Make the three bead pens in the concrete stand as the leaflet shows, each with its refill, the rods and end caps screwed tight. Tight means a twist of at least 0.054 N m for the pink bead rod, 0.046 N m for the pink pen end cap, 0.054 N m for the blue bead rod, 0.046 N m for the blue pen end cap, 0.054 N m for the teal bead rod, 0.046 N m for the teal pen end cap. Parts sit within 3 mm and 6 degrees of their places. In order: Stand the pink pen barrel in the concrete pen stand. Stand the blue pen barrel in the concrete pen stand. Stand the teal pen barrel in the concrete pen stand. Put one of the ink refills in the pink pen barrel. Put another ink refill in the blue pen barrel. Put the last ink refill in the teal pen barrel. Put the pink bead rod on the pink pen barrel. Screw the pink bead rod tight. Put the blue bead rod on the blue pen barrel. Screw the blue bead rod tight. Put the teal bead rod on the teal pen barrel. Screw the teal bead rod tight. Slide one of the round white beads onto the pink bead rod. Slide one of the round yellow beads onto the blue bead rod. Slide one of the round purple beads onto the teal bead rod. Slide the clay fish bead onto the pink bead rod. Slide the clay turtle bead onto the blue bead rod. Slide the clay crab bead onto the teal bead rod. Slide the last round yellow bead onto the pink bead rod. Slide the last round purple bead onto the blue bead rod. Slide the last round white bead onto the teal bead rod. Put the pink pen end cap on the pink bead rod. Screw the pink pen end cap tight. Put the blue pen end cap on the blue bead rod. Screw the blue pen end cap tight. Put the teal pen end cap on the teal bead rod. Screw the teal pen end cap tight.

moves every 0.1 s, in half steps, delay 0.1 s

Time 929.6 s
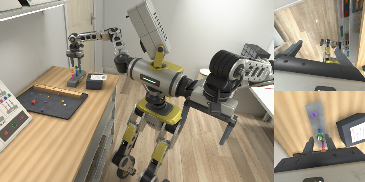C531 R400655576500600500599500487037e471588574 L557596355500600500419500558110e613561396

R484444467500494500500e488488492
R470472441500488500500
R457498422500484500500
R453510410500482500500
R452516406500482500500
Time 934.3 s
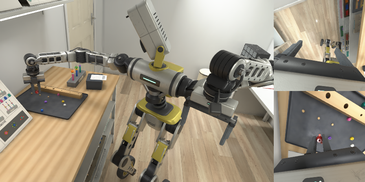C531 R362670505500600500591500540019e424615541 L557596355500600500419500558110e613561396

R542472595500516500500
R542472595500516500500e554426564
R542472595500516498500
R542474593500516498500
R542474595500516500500
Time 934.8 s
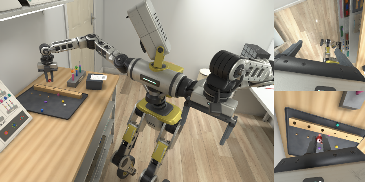C531 R373663530500600500596500526019e439596558 L557596355500600500419500558110e612562396

R542472595500516500500
R540472595500516498500
R540474593500516498500
R540472593500516500500
R542472595500516500500
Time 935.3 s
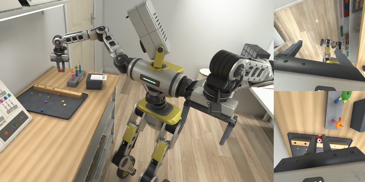C531 R384655555500600500599500512019e454586566 L557596355500600500419500558110e612562396

R542472595502516500500e550490523
R542474593502516500500
R542474595500516500500
R542472595500514498500
R539474592500514498500
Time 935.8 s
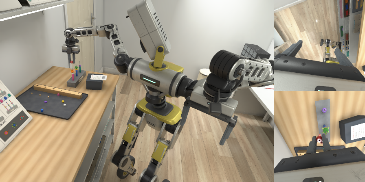C531 R396647583500600499600500496019e466584571 L557596355500600500419500558110e613561396

R536476584502514500500
R530488567502512500500
R517506539
R506516515500502500500
hold
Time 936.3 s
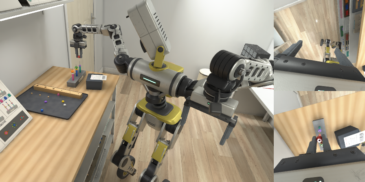C531 R402647595500600500599500489019e470585572 L557596355500600500419500558110e613561396

hold
hold
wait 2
R502510500
R503520497500502500500
R502522498
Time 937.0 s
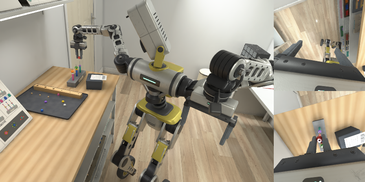C531 R402649594500600500599500489019e470585573 L557596355500600500419500558110e613561396

R502518498
R500516498
R500512500
R500508500
hold
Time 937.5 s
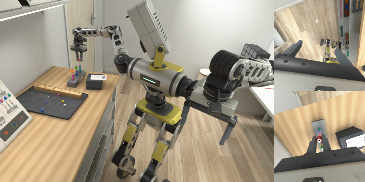C531 R402653594500600500599500488019e470586573 L557596355500600500419500558110e613561396

hold
hold
R500510500
R500522500
R498530500
R498530500
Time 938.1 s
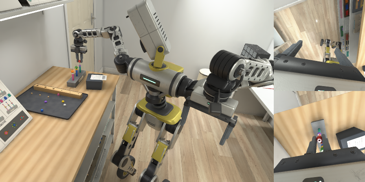C531 R402657594500600500599500488019e470588573 L557596355500600500419500558110e613561396

R500524500
R500518500
hold
hold
hold
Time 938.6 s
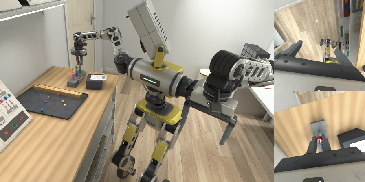C531 R402661594500600500599500488019e469589574 L557596355500600500419500558110e613561396

R500500500500500500513
hold
hold
hold
R500490500
R500472500
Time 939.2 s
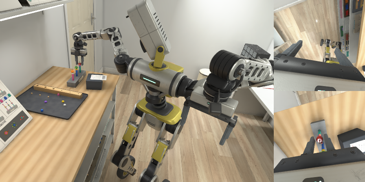C531 R402661594500600500599500488032e469589574 L557596355500600500419500558110e613561396

R502448498
R503430493
R505434476
R509458451e523474495
R511484424e528478496
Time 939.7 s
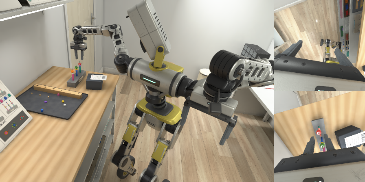C531 R403646589500600500599500488032e473582572 L557596355500600500419500558110e613561396

R514504407e526478496
R516514398e519478494
R518516397e511482493
R513518396
R510522399
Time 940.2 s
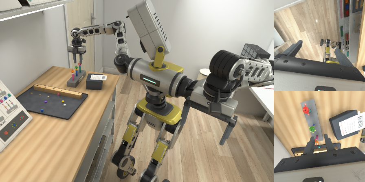C531 R407648563500600500599500488032e477577570 L557596355500600500419500558110e612561396

R503526399
R500530402
R494534403
R490536404
R484540405
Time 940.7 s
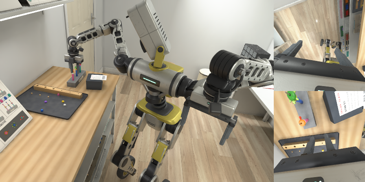C531 R407656539500600500599500488032e466575567 L557596355500600500419500558110e613561396

R481544408
R479546408
R477548409e422542475
R476546411
R477544417
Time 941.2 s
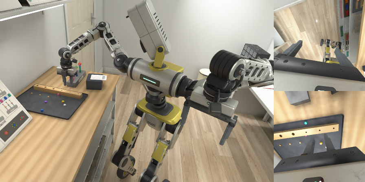C531 R401668514500600500599500488032e446584559 L557596355500600500419500558110e613561396

R482536430
R488526449
R491516471
R497506488
R499500496
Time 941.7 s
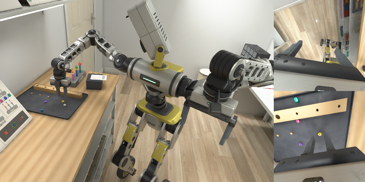C531 R398675500500600500599500488032e437593555 L557596355500600500419500558110e613561396

hold
hold
hold
R502516502
R502530502
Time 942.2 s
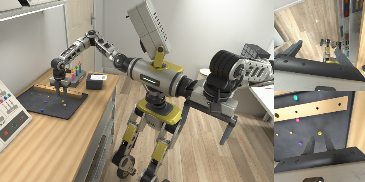C531 R398676500500600500599500488032e436593554 L557596355500600500419500558110e613561396

R502538500
R500538500
R502532500
R500524500
hold
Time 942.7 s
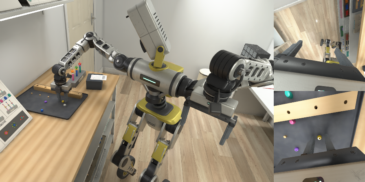C531 R398685500500600500599500488032e434596553 L557596355500600500419500558110e613561396

R500504500
hold
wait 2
R500500500500500500478
hold
hold
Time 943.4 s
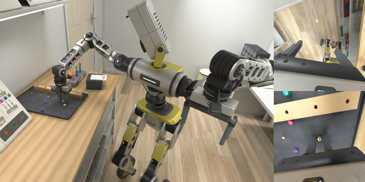C531 R398685500500600500599500488013e434596553 L557596355500600500419500558110e613561396

hold
R500496500
R500480500
R501458504
R500438518
R499428539
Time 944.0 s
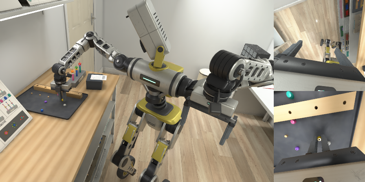C531 R398677502500600500599500488014e437592555 L557596355500600500419500558110e613561396

R499436568500498500500
R500446588e563454533
R500450598500498500500
R501450602
R499450603502498500500
